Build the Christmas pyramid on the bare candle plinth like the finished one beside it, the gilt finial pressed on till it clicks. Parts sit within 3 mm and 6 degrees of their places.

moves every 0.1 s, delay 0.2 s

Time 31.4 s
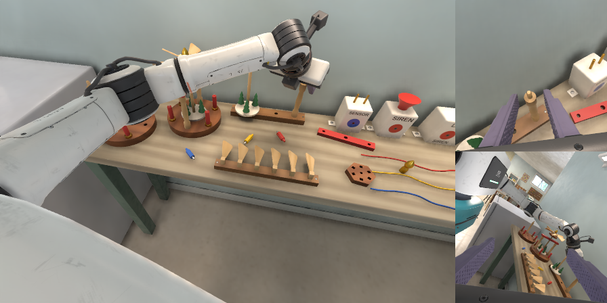C548 R586548258413507548541457581128e608580171 L556584386543569559581500441045e457548322 E524549

hold
hold
hold
L500499500500501500500
L500499500501501500460
L500499501501501499460
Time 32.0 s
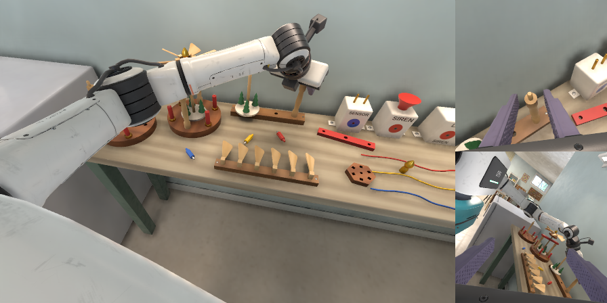C548 R586548258413507548541457581128e608580171 L556584386543568559581500441045e457549322 E524549

L500500500500500500460
L500500500500500500500
L501499500500500500464
L500500500
L500498500
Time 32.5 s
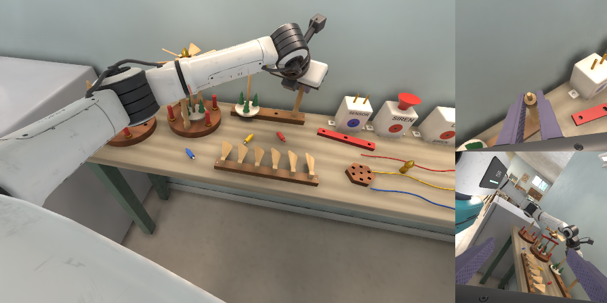C548 R586548258413507548541457580128e608580171 L556583386544568559580500440019e456549322 E524549

L500489500
L498477499
L491470492500499500500
L482468484500498500500
L471472478500497500500
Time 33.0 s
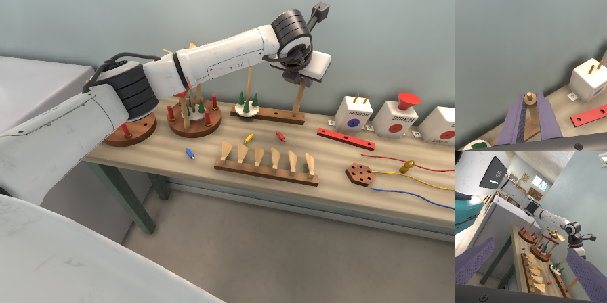C548 R586548258413507548541457581128e608580171 L555575385544567559581500441019e455545323 E524549

L464477473500496500500
L458482472499496500500
L456485473499496501500
L454487474499495501500
L453488476499494501500
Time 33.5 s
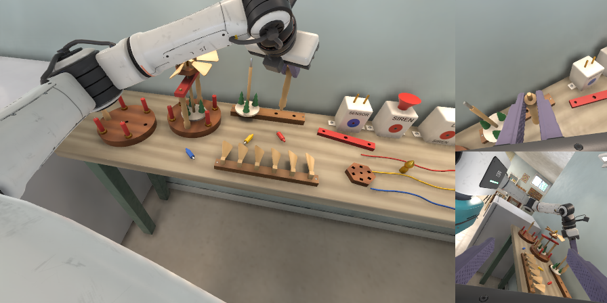C548 R586548258413507548541457581128e608580171 L535562371540567562584500446019e437542324 E524549

L451490479499495500500
L449492481499495500500
L448493483499494501500
L448493486499494501500e460493486
L447495490499494501500e454491481
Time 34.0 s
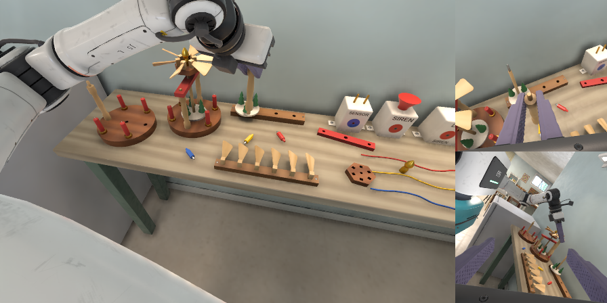C548 R586548258413507548541457581128e608580171 L511557360535567566589499454019e421541321 E524549

L445496493500494501500e452492476
L445498496500495500500e452495470
L445500499499495500500
L445502504499494500500
L446503508500494501500
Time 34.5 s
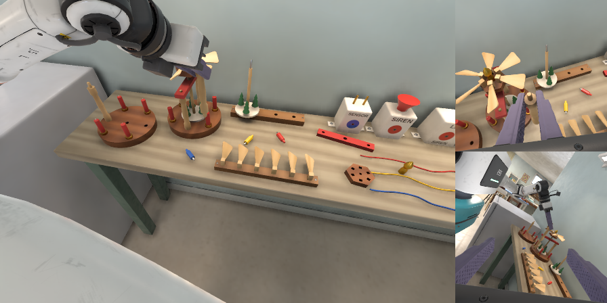C548 R586548258413507548541457581128e608580171 L479555356527567569593500464019e390537305 E524549

L448506512500495501500
L449510516499495500500
L451513520500495500500
L454517522500496500500
L459523525500496500500
